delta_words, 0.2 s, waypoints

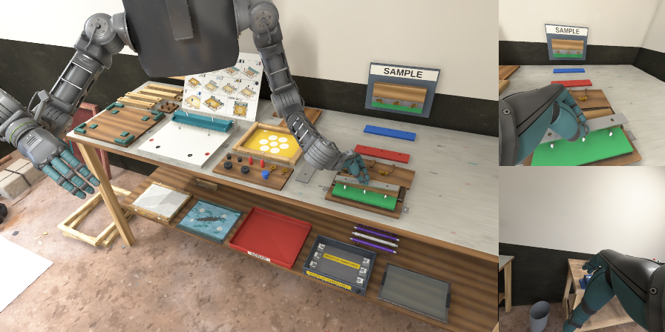R -372 440 560, 52 86 -3, 52 -34 -78, 96, tips 15 -12 123, 21 106 124, 4 106 125, -13 107 122. L 307 789 888, 54 80 -24, -39 -1 -92, 1, tips 15 -35 124, 16 -57 125, 7 -45 64, -10 -43 56. Base. Camera 869, -6 62 78, 100 9 0

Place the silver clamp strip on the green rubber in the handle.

R right 0 tipaway 0 L left 4 down 9 near 11 tipaway 0 close 1t501497499i501504499m500500501r500501502 B500501500
